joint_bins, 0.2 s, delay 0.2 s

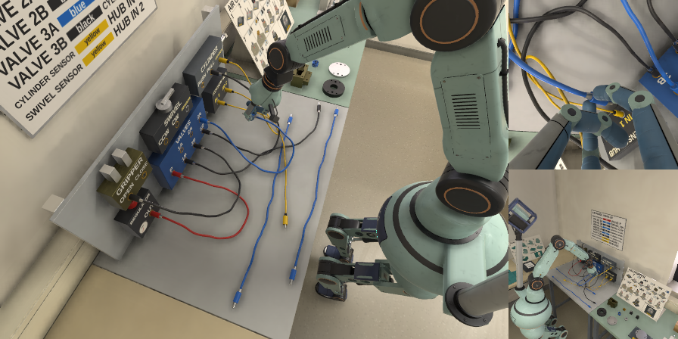R joints 17 20 106 20 28 -37, 514 -134 110, 33 2 -94, 94 6 33, 18, tips 0 28 101, 11 2 143, -11 0 143. Torso joints 216. Base. Camera 312 435 787, 17 -49 -86, -94 -34 1

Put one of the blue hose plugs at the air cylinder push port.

123 127 106 117 148 148 26 128 128 128 128 128 128 128 128 128 128 128 128 128
